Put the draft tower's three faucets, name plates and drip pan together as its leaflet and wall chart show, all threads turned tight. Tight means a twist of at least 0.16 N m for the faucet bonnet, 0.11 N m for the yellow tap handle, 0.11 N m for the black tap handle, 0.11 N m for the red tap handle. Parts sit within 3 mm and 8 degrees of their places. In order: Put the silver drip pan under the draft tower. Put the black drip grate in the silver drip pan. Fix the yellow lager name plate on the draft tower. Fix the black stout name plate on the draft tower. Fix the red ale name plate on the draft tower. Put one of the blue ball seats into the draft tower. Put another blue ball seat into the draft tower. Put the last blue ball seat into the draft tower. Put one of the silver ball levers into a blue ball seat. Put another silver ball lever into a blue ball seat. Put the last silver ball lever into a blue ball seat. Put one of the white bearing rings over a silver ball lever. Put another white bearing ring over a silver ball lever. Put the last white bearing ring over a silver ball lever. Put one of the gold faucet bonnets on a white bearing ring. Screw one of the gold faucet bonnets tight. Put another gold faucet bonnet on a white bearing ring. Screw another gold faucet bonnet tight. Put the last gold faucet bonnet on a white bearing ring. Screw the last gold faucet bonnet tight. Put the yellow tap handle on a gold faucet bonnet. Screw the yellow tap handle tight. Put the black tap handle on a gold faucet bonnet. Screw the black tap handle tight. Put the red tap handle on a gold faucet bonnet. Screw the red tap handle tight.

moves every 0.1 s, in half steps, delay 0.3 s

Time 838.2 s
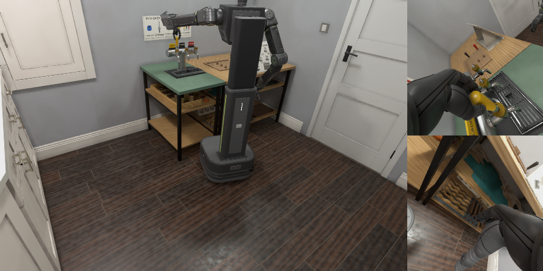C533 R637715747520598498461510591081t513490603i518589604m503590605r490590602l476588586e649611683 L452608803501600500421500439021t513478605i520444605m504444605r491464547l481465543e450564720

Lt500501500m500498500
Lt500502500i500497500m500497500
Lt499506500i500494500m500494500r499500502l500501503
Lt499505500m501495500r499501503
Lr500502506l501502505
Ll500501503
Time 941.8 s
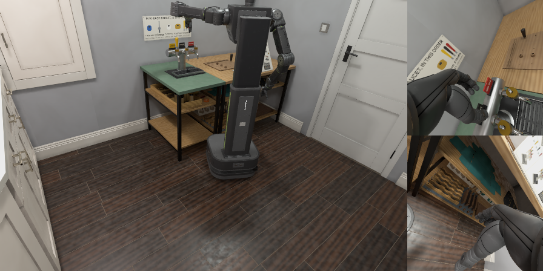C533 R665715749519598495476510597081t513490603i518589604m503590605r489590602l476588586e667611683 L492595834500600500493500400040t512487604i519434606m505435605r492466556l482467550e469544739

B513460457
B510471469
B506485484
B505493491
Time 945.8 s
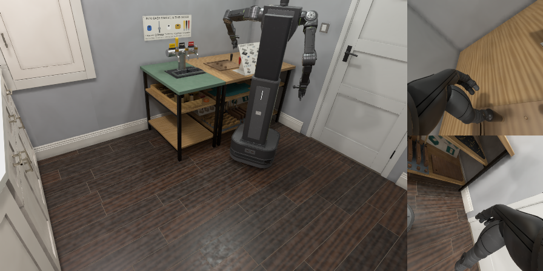C533 R740715751514598486529510595081t513490603i518589604m503590605r489590602l476588586e707612693 L598649922500600500454500411040t512487604i519434606m505435605r492466556l482467550e567563842

hold
hold
hold
hold
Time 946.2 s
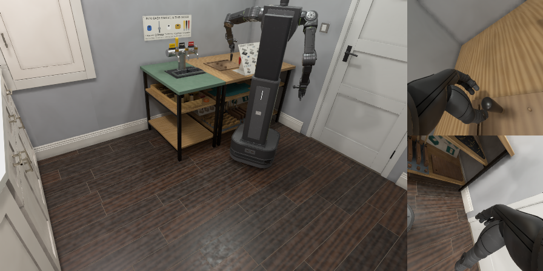C533 R740715751514598486529510595081t513490603i518589604m503590605r489590602l476588586e707612693 L593657923500600500458500409040t512487604i519434606m505435605r492466556l482467550e571571842

hold
hold
L503496499
hold
L503496499
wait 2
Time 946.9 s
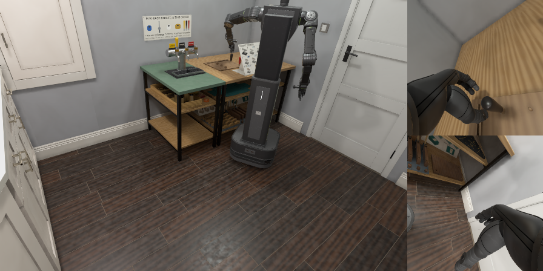C533 R740715751514598486529510595081t513490603i518589604m503590605r489590602l476588586e707612693 L593657923500600501458501409040t512487604i519434606m505435605r492466556l482467550e571572843

L503514499
L503528499498498499500
L503540499
L503544499
L501538498
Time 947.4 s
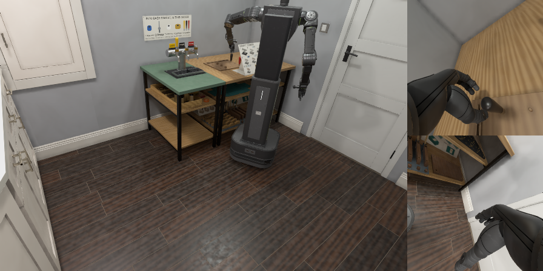C533 R740715751514598486529510595081t513490603i518589604m503590605r489590602l476588586e707612693 L593659923500600500458500409040t512487604i519434606m505435605r492466556l482467550e573573843

L502530496
L500518496
L500510496
L501504498
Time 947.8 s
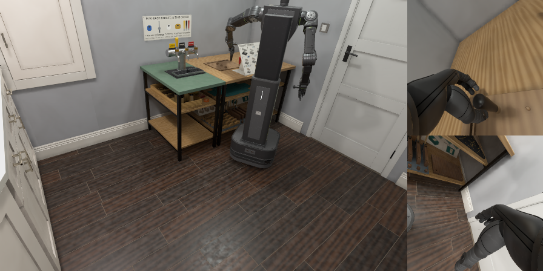C533 R740715751514598486529510595081t513490603i518589604m503590605r489590602l476588586e707612693 L593666924501600499459500409040t512487604i519434606m505435605r492466556l482467550e576579843

hold
hold
L501498498
hold
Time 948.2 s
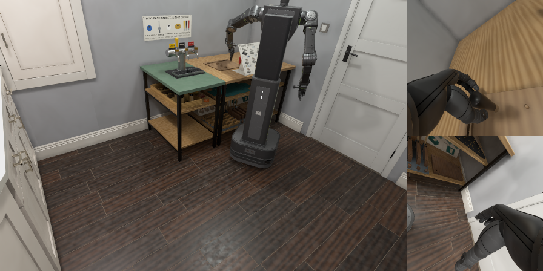C533 R740715751514598486529510595081t513490603i518589604m503590605r489590602l476588586e707612693 L593668923500600500459500409040t512487604i519434606m505435605r492466556l482467550e578581843

hold
hold
hold
L499498497
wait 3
Lt500497500i500504500m500502501
Lt500495500i500506500m500504501
Lt500495500i500506500m500505500
Lt500495500i500507500m500506500
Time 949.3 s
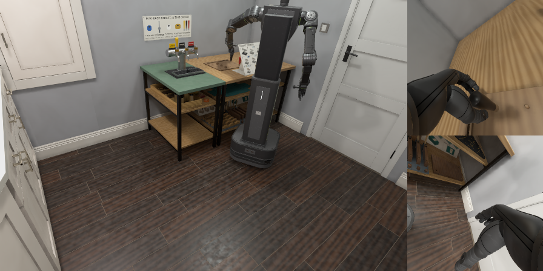C533 R740715751514598486529510595081t513490603i518589604m503590605r489590602l476588586e707612693 L593668923500600500459500409040t512487604i519434606m505435605r492466556l482467550e578582843

Lt500496500i500507500m500506500
Lt500496500i500507500m500505500
Lt500501500i500502500m500506500
Li500501499m500506500
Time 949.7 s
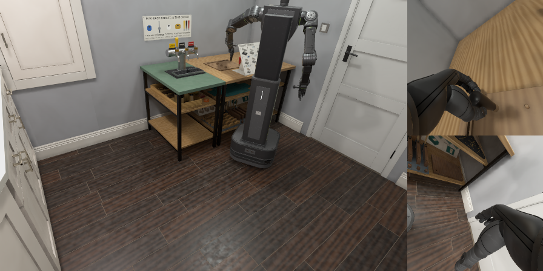C533 R740715751514598486529510595081t513490603i518589604m503590605r490590602l476588586e707612693 L593668923500600500459500409026t513481605i520443606m505442606r492466556l482467550e578582843

Lt500497500i500504499m500501500
Lt501487497i499508498m500502498r500500499
Lt502480495i499510498m500505497r500500497l500500498
Lt502481495i499510497m500507497l501500498
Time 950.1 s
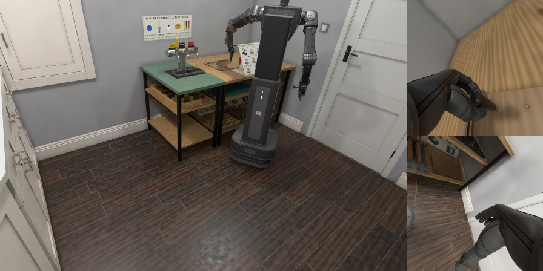C533 R740715751514598486529510595081t513490603i518589604m503590605r489590602l476588586e707612693 L593668923500600500459500409025t512483605i520445606m505447606r492466556l482467550e578581843

Li498511496
Lt502482495i498512496r500500498l501499498
Lm500507497r500500498l500500498
Lt502481495r500500498l500500498
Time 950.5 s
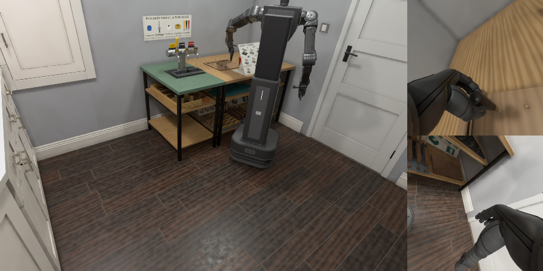C533 R740715751514598486529510595081t513490603i518589604m503590605r489590602l476588586e707612693 L593668923500600500459500409022t512480604i520446606m505446605r492466553l482467548e578582843

Lm500508497r500500498l500500498
Lt502480494r500500498
Lt503479494i498512496r500500498l500500498
L501492498r500499498l500499498
L501486498i498513496
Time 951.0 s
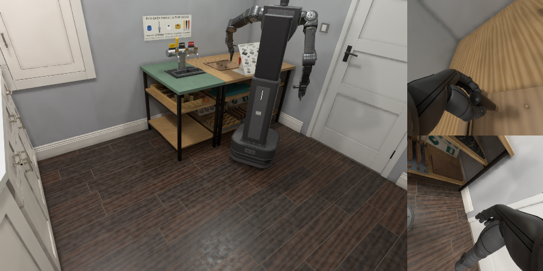C533 R740715751514598486529510595081t513490603i518589604m503590605r489590602l476588586e707612693 L593668923500600500459500409022t512480605i521446606m505446605r492466550l482466545e578582843

L501474498t503478494
L501468498t503478493m499509496r500499499
L500462496
L502460496t504478493i497514495e480460502
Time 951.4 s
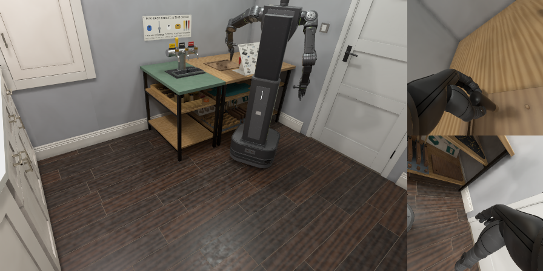C533 R740715751514598486529510595081t513490603i518589604m503590605r489590602l476588586e707612693 L593666924500600500459500409021t512480605i521446606m506446605r492465548l482465543e577580843

L500470496t504477493r499499499
Li497515495
hold
hold
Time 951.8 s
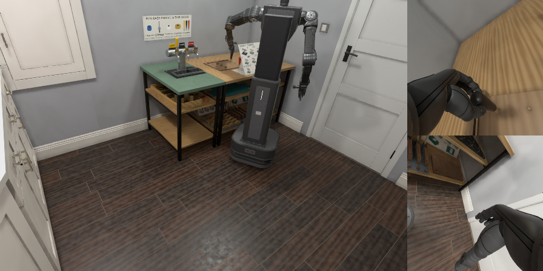C533 R740715751514598486529510595081t513490603i518589604m503590605r489590602l476588586e707612693 L593661923500600500459500409021t513479604i521446606m505447605r492465547l482465543e574576843

hold
L513474495504504502500
L527450492508508501500
L542422487511512500500
